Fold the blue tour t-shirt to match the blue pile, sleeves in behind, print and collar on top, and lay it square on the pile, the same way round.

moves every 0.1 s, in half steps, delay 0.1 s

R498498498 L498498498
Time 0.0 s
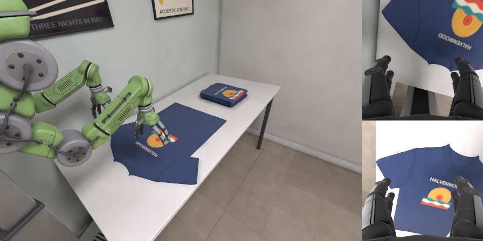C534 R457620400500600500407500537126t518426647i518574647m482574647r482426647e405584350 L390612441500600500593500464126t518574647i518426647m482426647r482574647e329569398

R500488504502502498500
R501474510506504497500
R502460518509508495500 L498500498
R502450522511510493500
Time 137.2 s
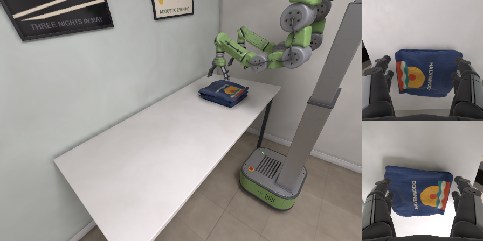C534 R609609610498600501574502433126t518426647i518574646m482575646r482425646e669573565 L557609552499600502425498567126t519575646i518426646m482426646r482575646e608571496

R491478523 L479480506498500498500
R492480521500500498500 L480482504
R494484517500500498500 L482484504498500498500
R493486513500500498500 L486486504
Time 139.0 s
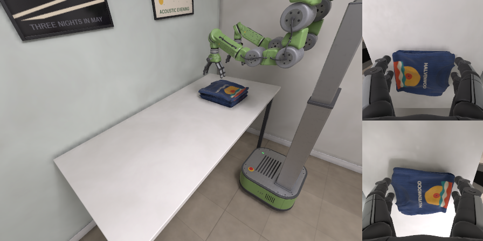C534 R606606618500600500575500434119t518432647i518567647m482568647r482432647e663567571 L550606555500600500425500567119t519568646i518432647m482433647r482568647e601566501

R495516527502500502500t500509500i500488500m500489500r500512500 L477518509t500490500i500512500m500512500r500488500
R495518527502500502500t500506500i500488500m500488500r500512500 L477520509502500502500t500494500i500512500m500512500r500488500
R495520527502500504500t500505500i500488500m500488500r500512500 L479520506t500496500i500512500m500512500r500488500
R495524527t500505500i500488500m500488500r500512500 L479524506502500504500t500496500i500512500m500512500r500488500
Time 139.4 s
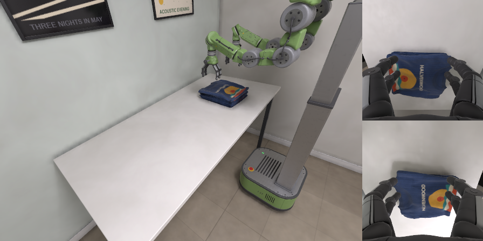C534 R604610623499600501575501434097t518442647i518554647m482555647r482445647e661570575 L545610557499600501425499566096t519557646i518445647m482446647r482555647e598568503

R497528527502500502500t500507500i500488500m500488500r500512500 L479526506t500494500i500512500m500512500r500488500
R497530527504500504500t500508500i500488500m500488500r500512500 L479530508502500504500t500492500i500512500m500512500r500488500
R495532525t500509500i500488500m500488500r500512500 L479534508t500491500i500512500m500512500r500488500
R494536523502500504500t500509500i500495500m500495500r500505500 L483536506502500504500t500491500i500505500m500505500r500495500
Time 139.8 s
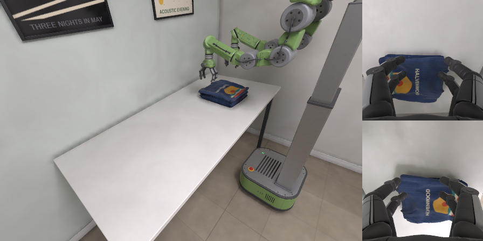C534 R603616629498600502575504434074t518450647i518540647m482541647r482459647e660572577 L540617559498600502425497566074t519550646i518459647m482460647r482541647e596571505

R496538523t500509500i500495500m500495500r500505500 L483536506504500504500t500491500i500505500m500505500r500495500
R498538518502500504500t500509500i500497500m500496500r500504500 L484538504t500491500i500504500m500503500r500496500
R498540516504500504500t500502500i500498500m500498500r500502500 L486540504502500504500t500499500i500502500m500502500r500498500
R500542514t500509498i500484497m500484497r500516497 L490544503502500504500t500490499i500516497m500516497r500484497
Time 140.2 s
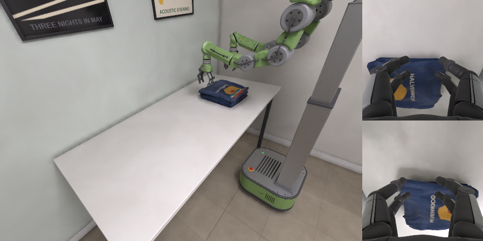C534 R602626635495600504575506434057t518462647i518534647m482534647r482466647e660575579 L536627561496600504425494566056t519538646i518466647m482466647r482534647e594574505

R499542512504500504500t500502500i500499500m500499500r500501500 L492544503504500504500t500498500i500501500m500501500r500499500
R499542508t500505500m500501500 L492544501t500495500
R501544506502500504500 L494542501502500504500
R501542506t500502500 L496540500502500504500
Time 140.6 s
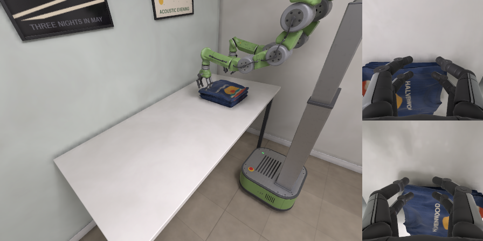C534 R601635637494600505575508434049t518466647i518531646m482531646r482469646e660578580 L534635562494600505425492566049t519534646i518469647m482469646r482531646e594577505

R501540506502500504500 L498540500
R500538504504500504500 L498540500502500504500
R502538502e500492500 L498538498e502510500
R502534500502500502500 L502534498504500502500
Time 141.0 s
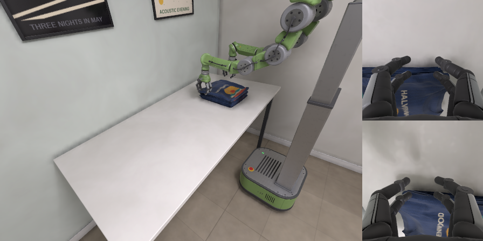C534 R601645639492599507575511434050t518467647i518533647m482533646r482467647e661579579 L533646562492599507426490566049t519533646i518467647m482467647r482533647e594580505

R502532498502500504500 L500530498504500502500
R502530498 L502530498
R502526500 L502526500500500502500
R502524500 L502524498
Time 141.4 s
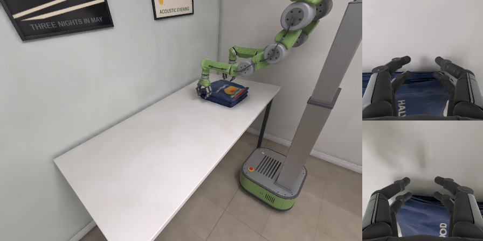C534 R601652639491599508574512434050t518467647i518533647m482533646r482467647e661579579 L533652562491599508426488566049t519533646i518467647m482467647r482533647e595581504

R502520500 L502520500
R502518498 L502518498
R502514498 L502514498
L502508498
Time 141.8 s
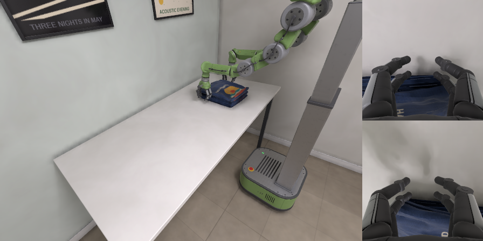C534 R601656639491599508574512434050t518467647i518533647m482533646r482467647e661579580 L533656562491599508426488566049t519533646i518467647m482467647r482533647e594582505

R502500498
hold
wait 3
R500496496 L502498500
R497496494 L504498500
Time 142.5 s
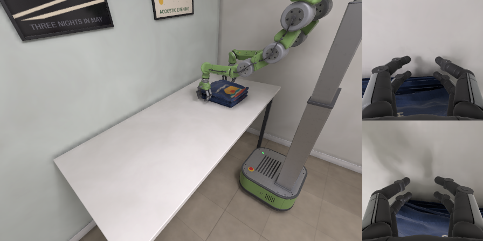C534 R600657639491599508574512434050t518467647i518533647m482533646r482467647e661580580 L533657562491599508426488566049t519533646i518467647m482467647r482533647e594582505

R497498492 L504498502
R495498492 L506496503
R495498491 L506496503
R493496489 L506498503
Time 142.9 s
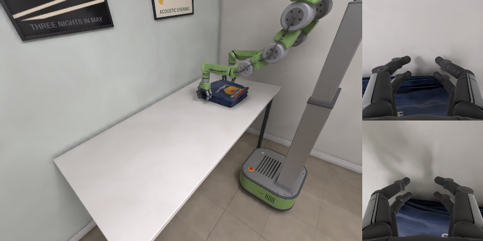C534 R599657637491599508574512434050t518467647i518533647m482533646r482467647e660580579 L533657563491599508426488566049t519533646i518467647m482467647r482533647e595582505

R493496489 L506498503
R493496489 L506498503
R493498489 L506496503
R492498487 L507498505
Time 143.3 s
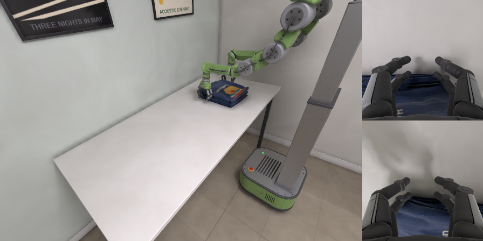C534 R597656635491599508574512434050t518467647i518533647m482533646r482467647e659580578 L534657564491599508426488566049t519533646i518467647m482467647r482533647e595582506

R492498487 L507498505
R493496489 L506498503
R495496489 L506496503
R495496489 L506496503
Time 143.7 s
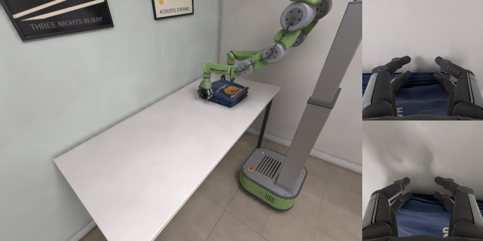C534 R595656633491599508574512434050t518467647i518533647m482533646r482467647e659580577 L535657565491599508426488566049t519533646i518467647m482467647r482533647e595582506

R495498491 L506496503
R495498491 L506498503
R497498492 L506498503
R497498492
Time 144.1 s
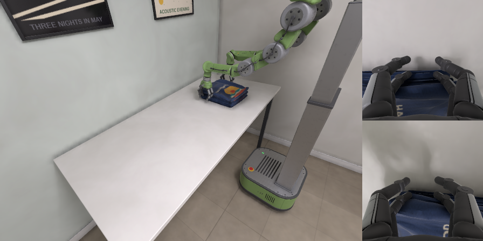C534 R594656631491599508574512434050t518467647i518533647m482533646r482467647e658580577 L537656567491599508426488566049t519533646i518467647m482467647r482533647e596582507

hold
hold
hold
hold
R504498502 L500498498
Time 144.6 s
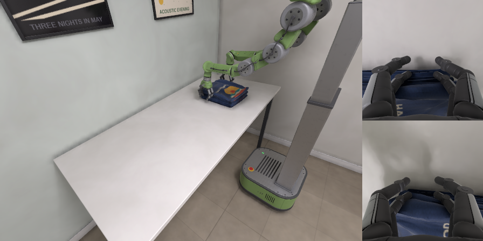C534 R594656631491599508574512434050t518467647i518533647m482533646r482467647e658580576 L537656567491599508426488566049t519533646i518467647m482467647r482533647e596582507

R507498505 L500498496
R509496507 L497496494
R511496507 L497496492
R511496509 L495496491
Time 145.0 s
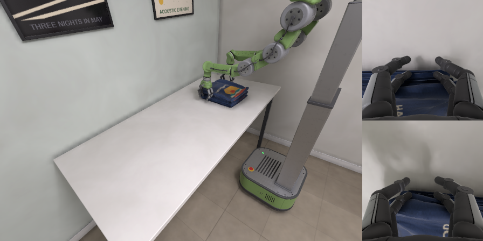C534 R595656632491599508574512434050t518467647i518533647m482533646r482467647e659580577 L536656566491599508426488566049t519533646i518467647m482467647r482533647e595581506

R513496509 L495496491
R513496511 L495496491
R511498511 L497498490
R511498509 L497498492
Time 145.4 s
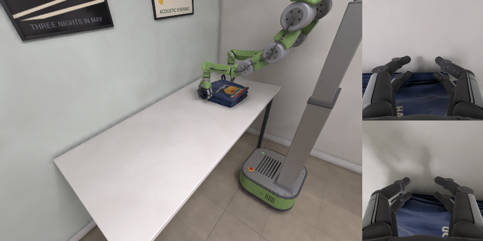C534 R597655635491599508574512434050t518467647i518533647m482533646r482467647e659580578 L534656564491599508426488566049t519533646i518467647m482467647r482533647e595582505

R511496507 L497496492
R509496507 L497496492
R509496505 L497498494
hold
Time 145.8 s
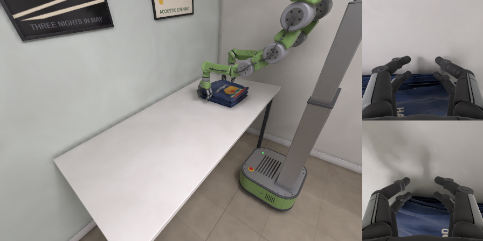C534 R599655637491599508574512434050t518467647i518533647m482533646r482467647e660580579 L533655563491599508426488566049t519533646i518467647m482467647r482533647e595582505

R502498500
L502498498
hold
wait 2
R502488498t500494500i500506500m500506500r500494500 L502488498t500506500i500494500m500494500r500506500
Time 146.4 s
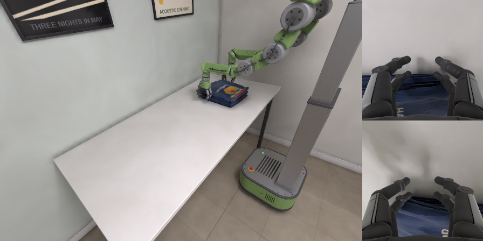C534 R599655637491599508574512434050t518467647i518533647m482533646r482467647e660579579 L533655563491599508426488566049t519533646i518467647m482467647r482533647e595582505

R502478498500500498500t500489500i500511500m500512500r500489500 L504478498t500511500i500488500m500489500r500511500
R504472498t500484500i500516500m500516500r500484500 L504470498500500498500t500516500i500484500m500484500r500516500
R504468496498500498500t500483500i500518500m500518500r500482500 L504468498t500517500i500482500m500482500r500518500
R503466494t500483500i500519500m500518500r500482500 L504468496498500498500t500518500i500482500m500481500r500519500
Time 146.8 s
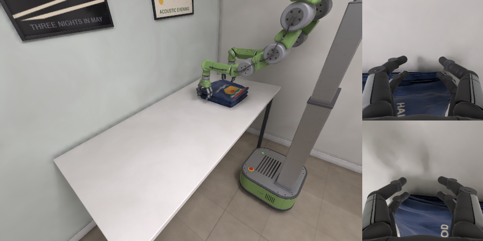C534 R599651637492599508575511434076t518454647i518545647m482545647r482455647e660579579 L534651563492599508426489566075t519546647i518455647m482455647r482545647e595581505

R505464493498500498500t500483500i500519500m500518500r500482500 L508466495t500515501i500481500m500481500r500519500
R507464491t500484500i500518500m500518500r500482500 L508462495498500498500t500517500i500481500m500482500r500518500
R507462489500500498500t500488500i500514499m500515499r500485499 L511462493t500511500i500486499m500486499r500514499
R508462485498500496500t500493500m500509500 L511460491498500498500t500509499
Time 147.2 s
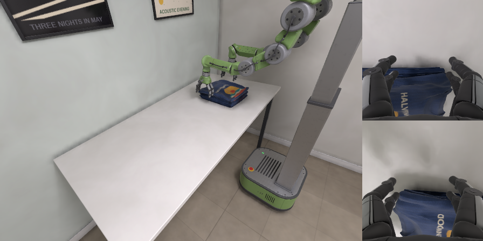C534 R600643635492599507575510434121t518432647i518569647m482568647r482431647e661578577 L535643562493600507426490566121t519568647i518430647m482431647r482569647e596580504

R508458485t500495500m500503500 L513458489498500498500m500497500
R508458483498500498500t500498499i500501500 L515458488498500496500
R510458481498500498500 L517458488498500496500i500499500
R512458481498500496500 L519460486
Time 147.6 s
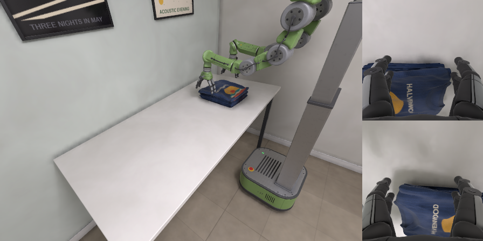C534 R602635632494600505575508434126t518426647i518574646m482574647r482426646e662577576 L538635560494600505425492566126t519574646i518427646m482425647r482574646e597579503

R514460480498500496500 L519460486498500498500
R514460478498500496500 L519460486496500496500
R513460476498500496500 L519460486
R512462479496500496500 L519462486498500496500
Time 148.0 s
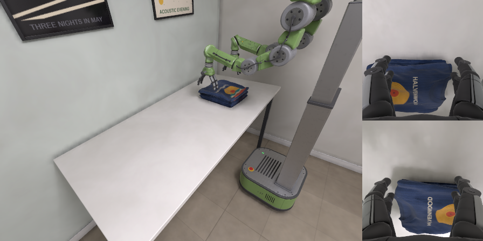C534 R604626628496600504575506434126t518426646i518574646m482574647r482426646e664576574 L541626557496600503425495566126t519574646i518426646m482426647r482574646e599577501

R512464479 L519462486498500496500
R512464479498500498500 L519464488498500496500
R512464481498500496500 L519466488
R510468483 L517468488498500498500
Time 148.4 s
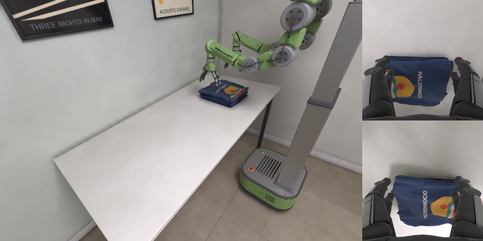C534 R606618623498600502575503434126t518426646i518574646m482574647r482426646e665573572 L545619554498600502425497566126t519574646i518426646m482426647r482574646e601575500

R510470485498500496500 L515470490496500496500
R509472487 L511472491
R507474489498500498500 L509474493
R507476489 L509476493
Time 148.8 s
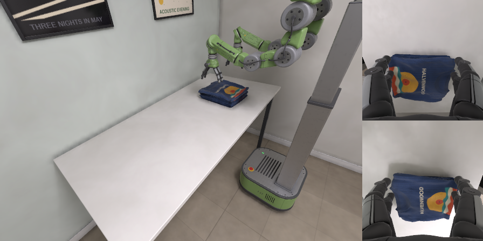C534 R608612620500600501575501434126t518426646i518574646m482574647r482426646e665570571 L548612552499600500425499566126t519574646i518426646m482426647r482574646e601571500

R505476491 L508476495
R503478494 L505478493
R504480496 L506480495
R502482496 L504482498
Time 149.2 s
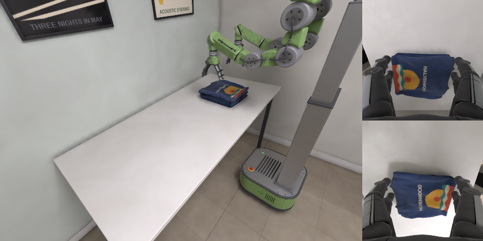C534 R609607619500600500575500434126t518426646i518574646m482574647r482426646e665567571 L549608551499600500425499566126t519574646i518426646m482426647r482574646e602568499

R502486498 L502486500
L502492498
L502496498
hold
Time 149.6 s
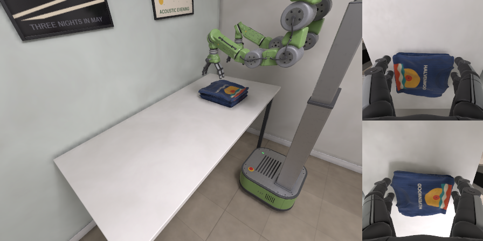C534 R609605619500600500575500434126t518426646i518574646m482574647r482426646e665566571 L549605551500600500425500566126t519574646i518426646m482426647r482574646e602567499

hold
hold
hold
hold
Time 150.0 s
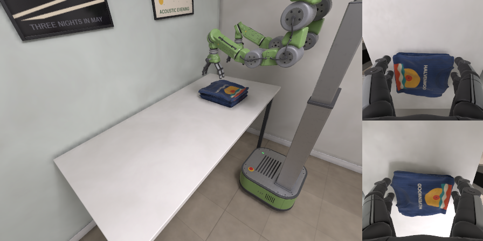C534 R609605619500600500575500434126t518426646i518574646m482574647r482426646e665566571 L549605551500600500425500566126t519574646i518426646m482426647r482574646e602567499

hold
hold
hold
hold
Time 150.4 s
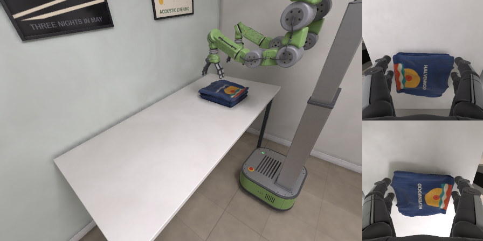C534 R609605619500600500575500434126t518426646i518574646m482574647r482426646e665566571 L549605551500600500425500566126t519574646i518426646m482426647r482574646e602567499

done
